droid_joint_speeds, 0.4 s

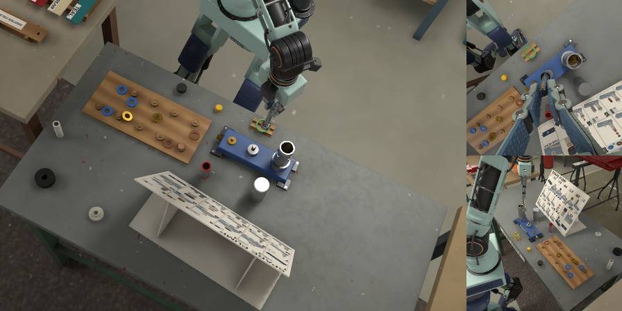R joints 10 25 72 103 -19 74 75, 302 312 289, -11 -1 -99, 15 99 -3, 13. Torso joints 354. Base. Camera 978 559 1495, -38 -18 -91, -64 75 12

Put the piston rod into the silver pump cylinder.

[-0.68, 0.32, -0.27, -0.41, -0.23, 0.12, 0.31, 0.95, -0.001, 0.000, 0.000, 0.000]
